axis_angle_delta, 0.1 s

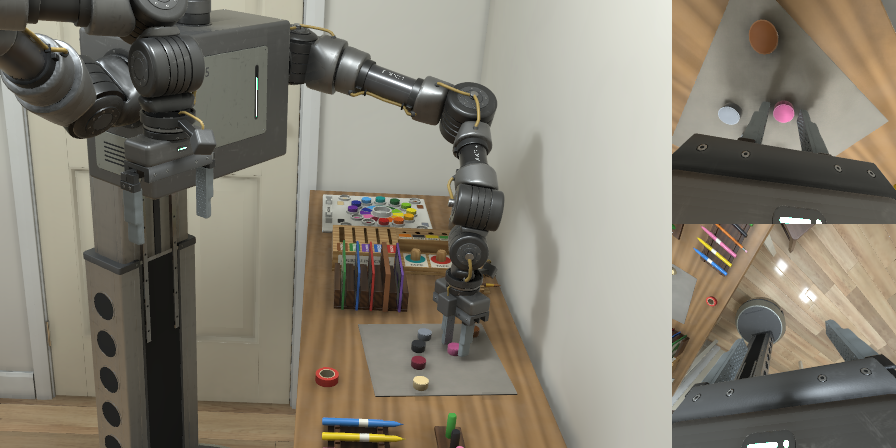R 361 -349 406, 0 0 -100, 0 -100 0, 110. L 535 213 24, 0 0 -100, 93 -38 0, 40. Base. Camera 1106 -1029 833, -53 75 -39, 81 59 5

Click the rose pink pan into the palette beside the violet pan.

right position: 0.0 0.0 0.0
left position: 0.0 0.0 0.0; gripper: 0.0
base: 0.0 0.0 0.0
